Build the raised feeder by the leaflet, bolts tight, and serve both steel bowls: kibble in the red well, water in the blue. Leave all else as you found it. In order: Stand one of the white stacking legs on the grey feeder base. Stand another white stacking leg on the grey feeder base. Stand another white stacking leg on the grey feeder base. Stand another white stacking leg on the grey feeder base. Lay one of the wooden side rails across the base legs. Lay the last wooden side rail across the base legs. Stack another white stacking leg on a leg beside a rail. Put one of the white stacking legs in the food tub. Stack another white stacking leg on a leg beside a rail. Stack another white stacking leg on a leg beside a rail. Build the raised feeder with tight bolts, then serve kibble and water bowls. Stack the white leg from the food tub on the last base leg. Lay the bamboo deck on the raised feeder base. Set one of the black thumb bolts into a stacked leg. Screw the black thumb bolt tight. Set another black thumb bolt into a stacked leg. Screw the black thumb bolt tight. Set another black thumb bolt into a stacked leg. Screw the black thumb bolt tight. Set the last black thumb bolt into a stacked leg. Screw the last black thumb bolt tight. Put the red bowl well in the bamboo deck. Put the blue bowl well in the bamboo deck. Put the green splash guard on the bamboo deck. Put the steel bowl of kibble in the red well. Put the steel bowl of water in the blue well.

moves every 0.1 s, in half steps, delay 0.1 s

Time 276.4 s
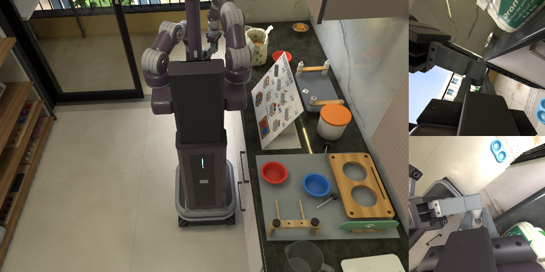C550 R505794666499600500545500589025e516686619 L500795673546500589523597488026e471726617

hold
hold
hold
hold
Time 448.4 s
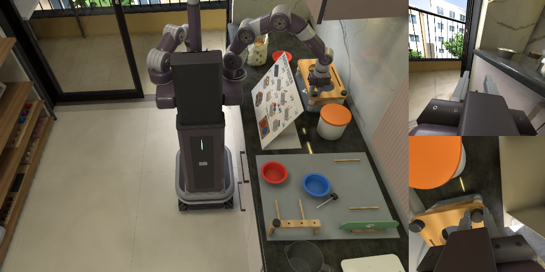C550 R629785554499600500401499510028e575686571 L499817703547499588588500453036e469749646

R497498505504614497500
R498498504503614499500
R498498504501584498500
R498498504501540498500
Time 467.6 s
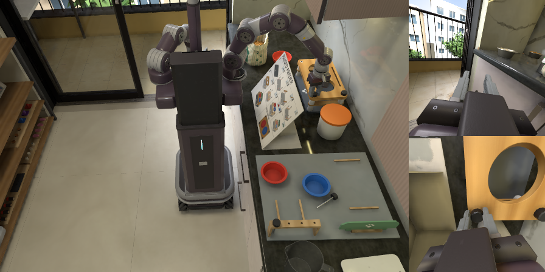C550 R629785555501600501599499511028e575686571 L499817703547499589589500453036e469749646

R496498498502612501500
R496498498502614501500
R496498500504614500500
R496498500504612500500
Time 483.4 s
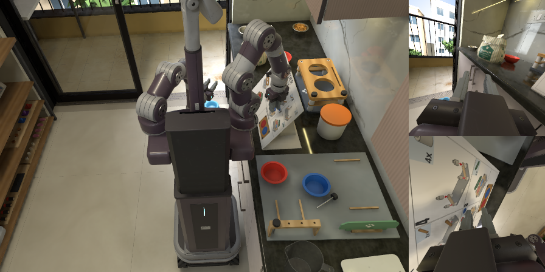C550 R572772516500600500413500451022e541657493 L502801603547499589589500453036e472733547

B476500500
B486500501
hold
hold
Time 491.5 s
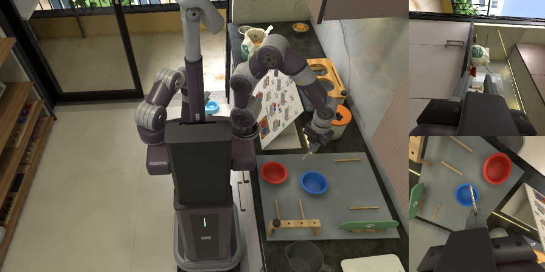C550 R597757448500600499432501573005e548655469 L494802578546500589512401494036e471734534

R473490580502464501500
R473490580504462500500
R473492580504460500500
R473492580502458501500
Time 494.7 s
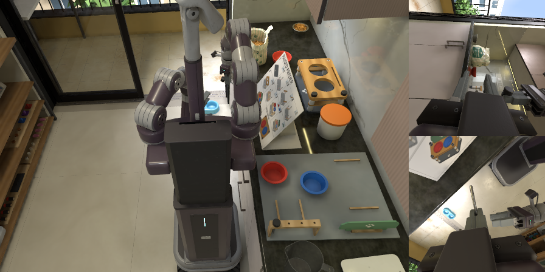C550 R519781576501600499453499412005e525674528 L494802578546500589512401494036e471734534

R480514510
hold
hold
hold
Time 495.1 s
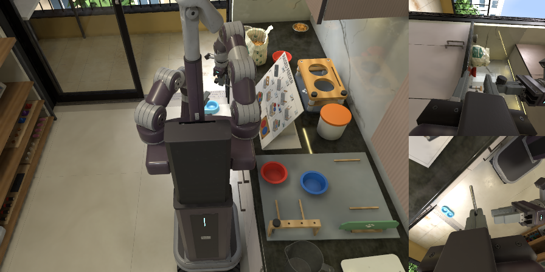C550 R512786580501600500454500411005e522679532 L494802578546500589512401494036e471734534

hold
R500500500
L498498499
hold
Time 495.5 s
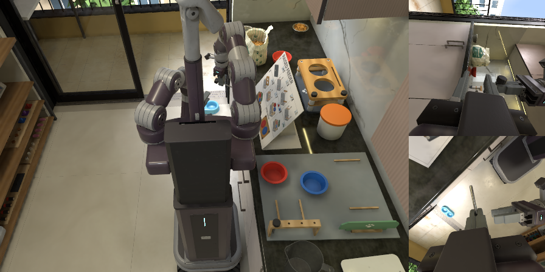C550 R512786580500600500454500411005e522679532 L494802578546500589512401494036e471734534

hold
R468524520
R437552543500498500500
R423566554
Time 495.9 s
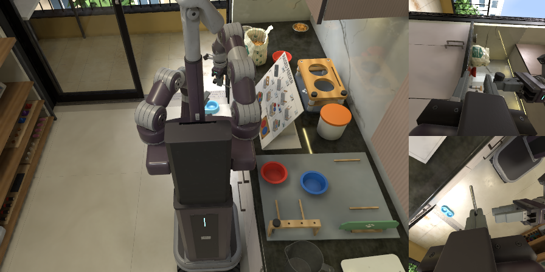C550 R508790583501600499454500411005e520681534 L494802578546500589512401494036e471734534

R425562551
R440548538
R460532523
R480514510
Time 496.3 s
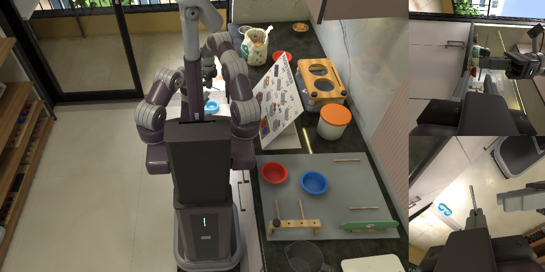C550 R495802592501600499454499411005e511697543 L494802579546500589512401494036e471734534

hold
R500498500
hold
hold
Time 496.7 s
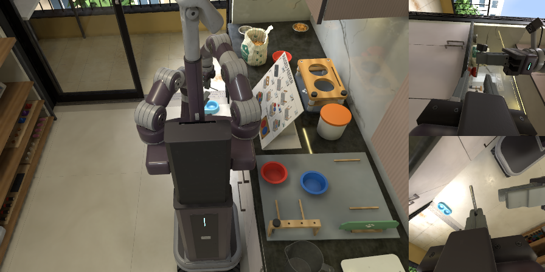C550 R493803593501600500454500411005e510700543 L494802578546500589512401494036e471734534

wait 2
R500496496 L500498496
hold
L501498498
hold
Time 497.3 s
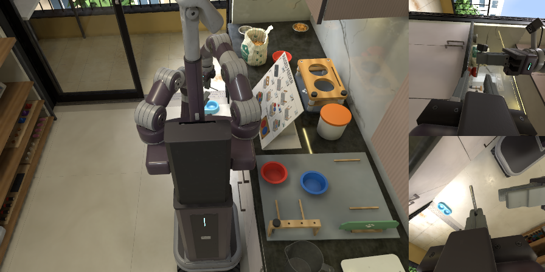C550 R493803593501600500454500411005e510699543 L494802578546500589512401494036e471734534

hold
L506498512
L515496525
L520496536498498499500
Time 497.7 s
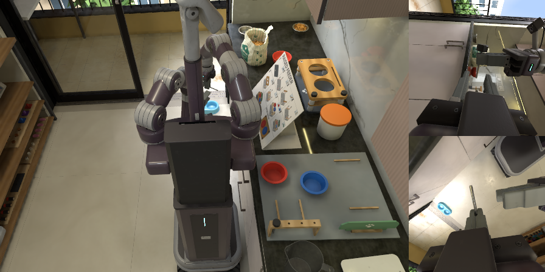C550 R493803593501600500454500411005e510699543 L495802580546500589512401493036e471734534

L522494542
L523494544
L524494542
L520496536499500497500
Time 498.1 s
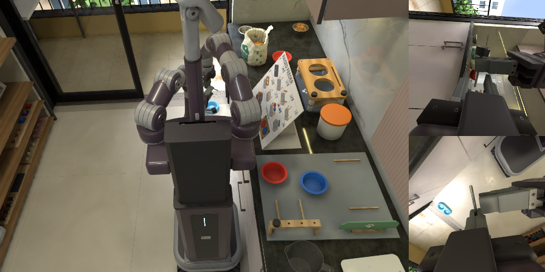C550 R493803593501600500454500411005e510699543 L500801590545500589511401494036e472732535

L514496527
L507498514
hold
hold
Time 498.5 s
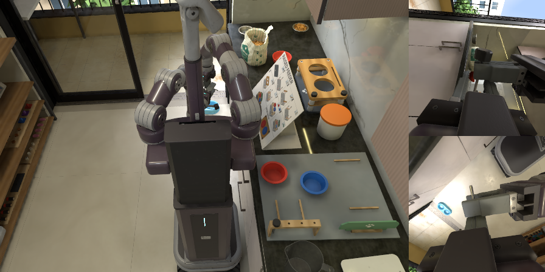C550 R493803593501600500454500411005e510699543 L502801595545500589510401494036e473733536

L500498496499500502464
hold
hold
hold
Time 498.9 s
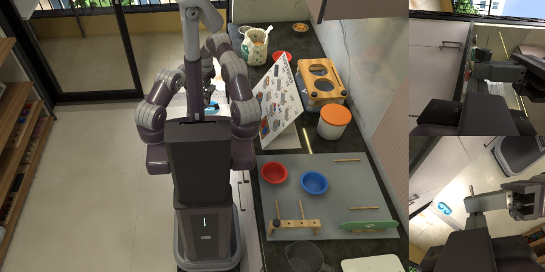C550 R493803593501600500454500411005e510699543 L502801595545500589511401495005e473732536

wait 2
R500498500502502501540
R500494500502502501540
R499474497500500500524
R500452496500496500500
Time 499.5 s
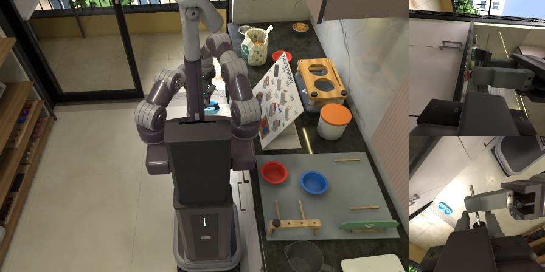C550 R493803593500600500454500411045e510699543 L502801595545500589511401495004e473732536

R505444494498484499500
R508446493499470497500 L499498497503500504500
R508462493498454495500 L500498500509500518500
R507476495499442493500 L500498500520500536500
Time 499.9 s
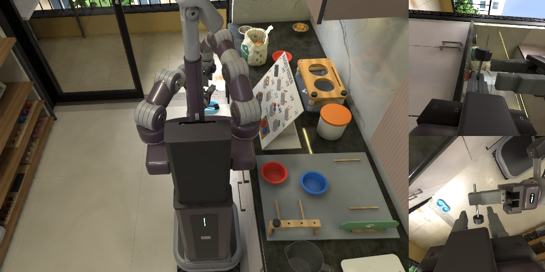C550 R494793593501600500464500407046e511692540 L502801595545500589512401494004e473732536

R507484495500438491500 L499498497531500559500
R506482496500438491500 L499498497542500580500
R507480495500438491500 L499498497546500589500
R509480495502438492500 L499498497547500591500
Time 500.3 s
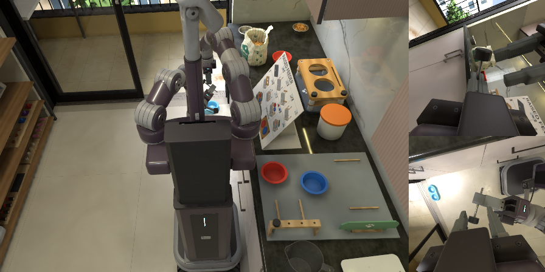C550 R496788592506600501507501400046e511689538 L502801595546500589550417475004e473732536

R509480495502438492500 L499498497546500589500
R507480495503438495500 L501498498544500585500
R507480495503436495500 L500498500536498568500
R507480495503438493500 L501496498524500547500
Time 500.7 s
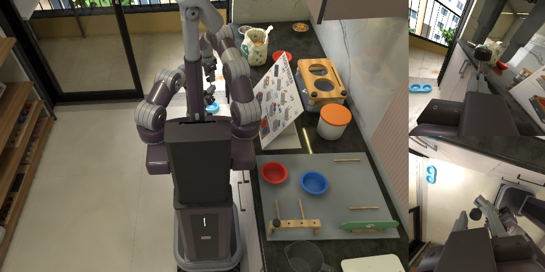C550 R498784592509599507551501414046e511685535 L502801595546500589586476456004e473732536

R507480495505438494500 L499498497513500524500
R507480495507438495500
R506480496506438496500
R506480496506438496500
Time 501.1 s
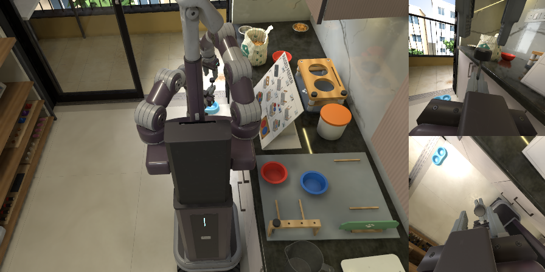C550 R499781591508599515584501446046e513680531 L502801595545500589589501455004e473733536

R504480495506438496500
R504480495506438496500
R504480495505438498500
R504480495507442499500
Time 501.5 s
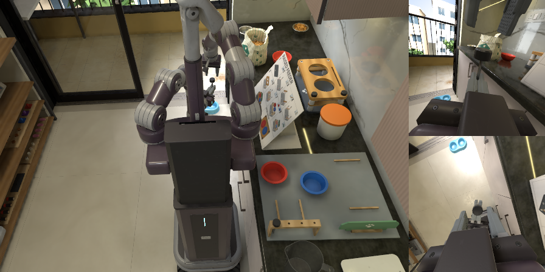C550 R500777590502598521599501490046e516675527 L502801595545500589589500455004e473733536

R503484495504454500500
R503490495503468499500
R500494496503484499500
hold
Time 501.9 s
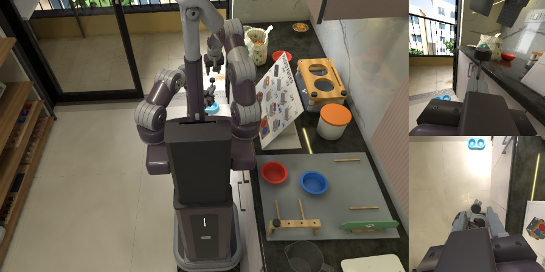C550 R501774590494597524597500524046e519672525 L502801595545500589589500455004e473733536

hold
hold
R496516498
R494534499
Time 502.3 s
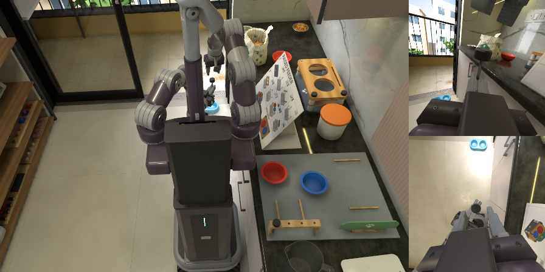C550 R501774590493597525597500526046e519672525 L502801595545500589589500455004e473733536

R492546503499498502500
R491548505
R494544504500500500500
R496534505
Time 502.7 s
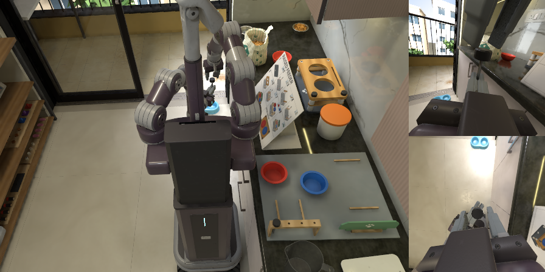C550 R500784591492597524596501527046e518677529 L502801595545500589589500455004e473733536

R497518501
hold
R499498497
R501498498500500500460
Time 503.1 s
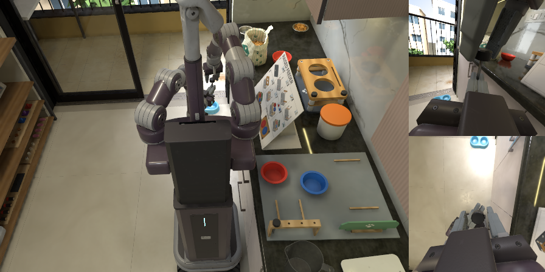C550 R499788591493597524596501526046e517680532 L502801595545500589589500455004e473732536

R500498500500500500460
R498498499500500500460
R498498499500500500490
R499498497500500500490
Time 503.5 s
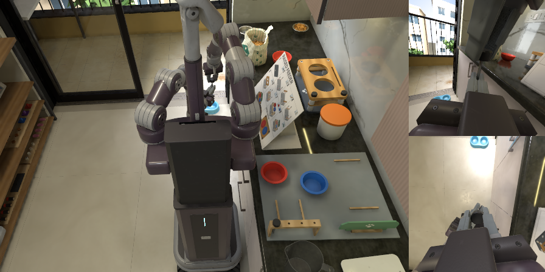C550 R499788591493597524596501527028e517680532 L502801595545500589589500455004e473732536

R499498497500500500490
hold
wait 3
L501496498500500500532
R499494497
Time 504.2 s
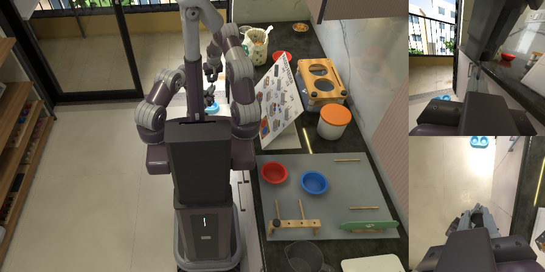C550 R500788591493597524596500527028e517680532 L502801595545500589589500455007e473733536

R499476497
R499452497
R503428495
R511418492500502500500
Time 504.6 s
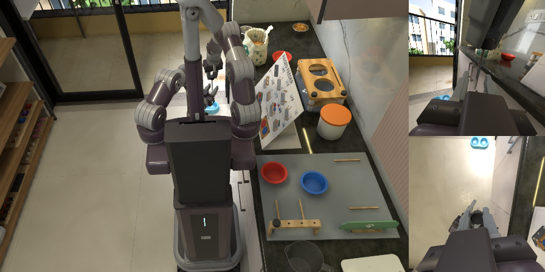C550 R499781591493597524596501527028e517677530 L502801595545500589589500455036e473732536

R535434481500510500500
R563460470498518499500
R587482462498526499500
R601492455499532502500
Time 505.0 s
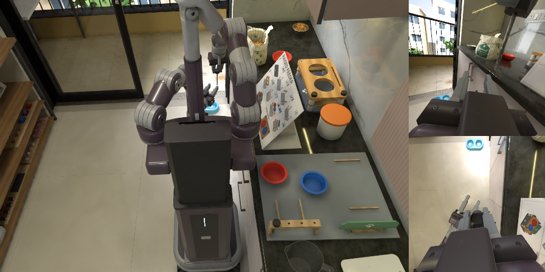C550 R509769587495597524598501518028e522669522 L502801595545500589589500455036e473732536

R607496452499534502500
R606496449498536499500
R607496447498536499500
R606496449498538499500
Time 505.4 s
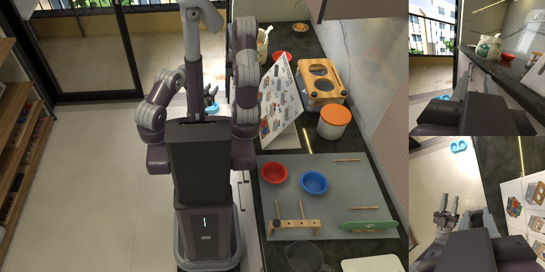C550 R531769578499597525600503493028e531664515 L502801595545500589589500455036e473732536

R606496449498540499500
R600496453499538497500
R580496463499530497500
R552498474499522497500
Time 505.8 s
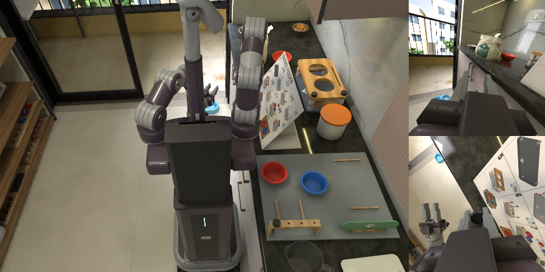C550 R552768568505597524594503467028e539661508 L502801595545500589589500455036e473732536

R527498486499512497500
hold
hold
hold
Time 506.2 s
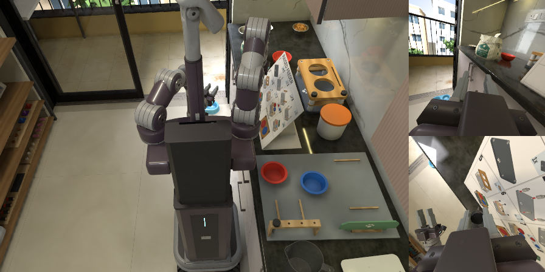C550 R558768566508597523592502460028e541661507 L502801595545500589589500455036e473732536

hold
hold
R497498496
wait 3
B503500500
B510500500
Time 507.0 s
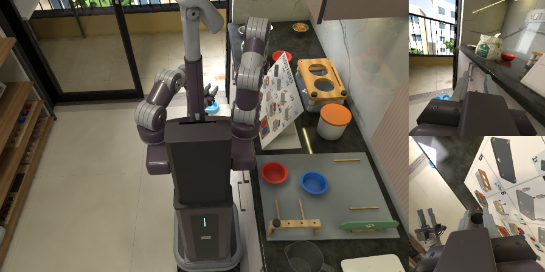C550 R558768566508597523592502460028e541661507 L502801595545500589589500455036e473732536

R497498501 B521500500
B533500500
B543500500
B552500500
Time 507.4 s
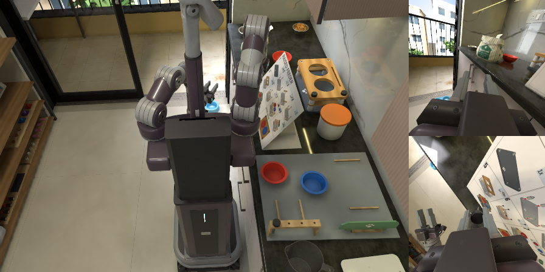C550 R557767573508597524592502460028e541661515 L502800602545500589589500455036e472732544

B558500500
B562500500
B563500501
B562500501
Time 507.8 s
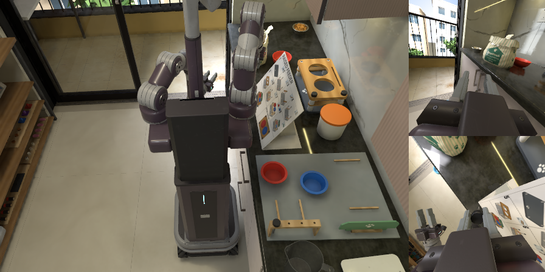C550 R556768598508597523592502460028e540661539 L501801627545500589589500455036e472732568

B559500500
B555500500
B548500500
B538500500
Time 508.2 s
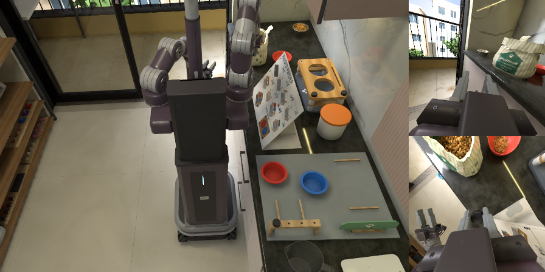C550 R555768624508597523592502461028e539661564 L500801652545500589589500455036e471732593

B527500500
B516500500
hold
hold
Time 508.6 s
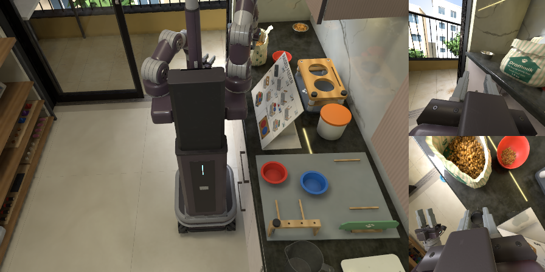C550 R555768636508597523592502461028e539660576 L500801665545500589589500455036e471732605

hold
L497500501
hold
hold
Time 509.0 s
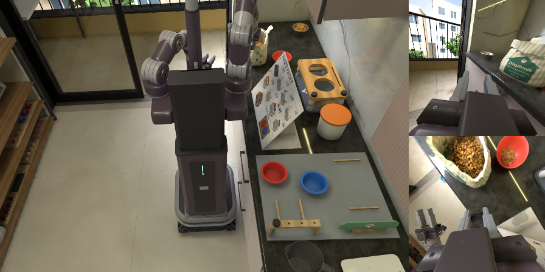C550 R555768635508597523592502460028e539661576 L500801664545500589589500455036e470732605

hold
hold
R517494493500506500500
R539492492500516500500
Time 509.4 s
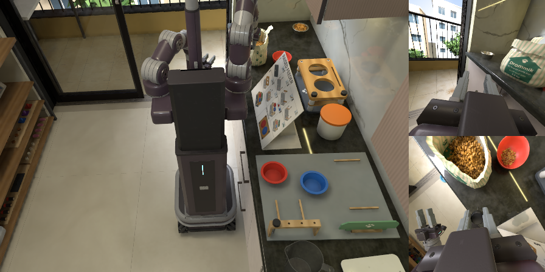C550 R555768636508597523592502461028e539661576 L500801664545500589589500455036e470732605

R568488488500526500500
R590482483500532500500
R603480480501536498500
R605482479500536496500
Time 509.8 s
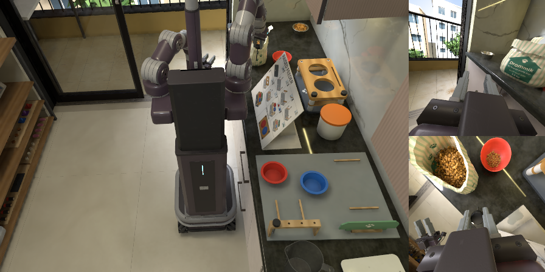C550 R568766634510597522584503446028e543661575 L500801664545500589589500455036e470732605

R603482479498536495500
R603480479497534496500
R603480479499534497500
R603480479499532497500
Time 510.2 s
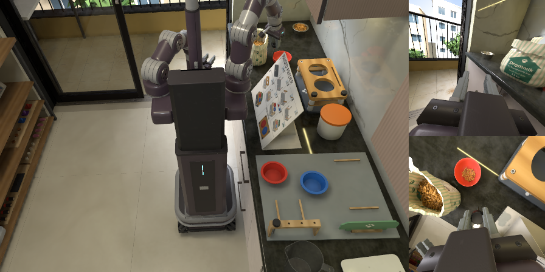C550 R590762630516597517568502427028e551662575 L500801664545500589589500455036e470732605

R591484481499528497500
R583486484499524497500
R586490482499524497500
R592492480499524497500
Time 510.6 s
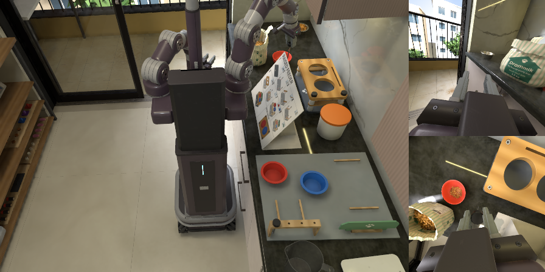C550 R610760627520597513552501414028e560665576 L500801664545500589589500455036e470732605

R579494483499520497500
R559496488500516496500
R530496492
hold
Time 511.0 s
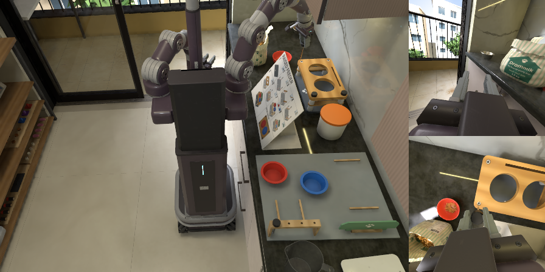C550 R627759625522597509539500408028e568669578 L500801664545500589589500455036e470732605

L496498498
R496498498500500500500
R498500499
R497508501
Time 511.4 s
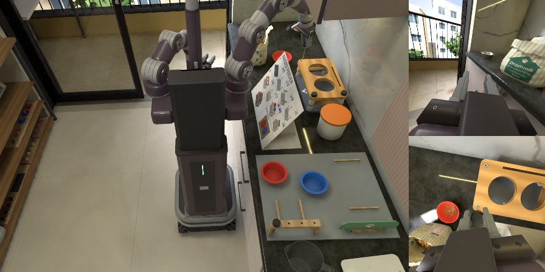C550 R628759624523597509538500407028e569670578 L500801664545500589589500455036e470732605

R495518502
R496524500
R496522498
R496522498
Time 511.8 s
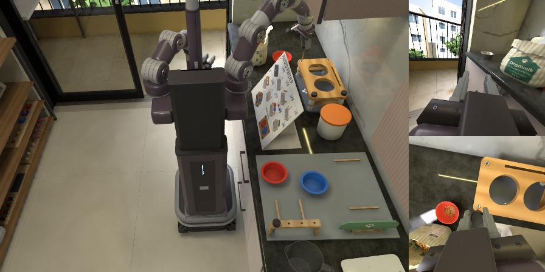C550 R628762625523597509538500407028e570671579 L500801664545500589589500455036e470732605

R496526498
R498532499
R497534496
R497536496
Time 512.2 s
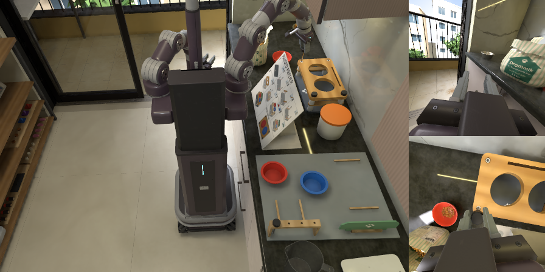C550 R628769625523597509538499407028e571674581 L500801664545500589589500455036e470732605

R496536498
R496536498
R496534498
R496530498
